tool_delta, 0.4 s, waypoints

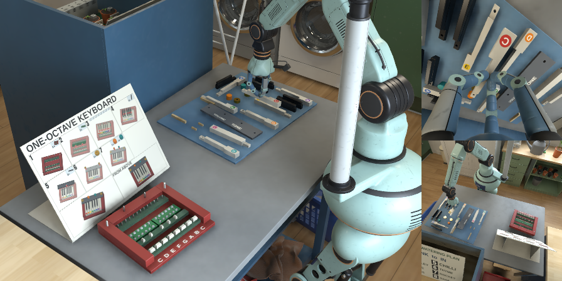R 189 1046 1742, 1 100 0, -66 1 -75, 2, tips 0 -15 146, 6 2 146, -5 2 146. Base. Camera 1140, 1 59 81, 100 -1 0

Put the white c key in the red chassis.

R500500500500500500499t500511495i485492490m514493491 B498505507
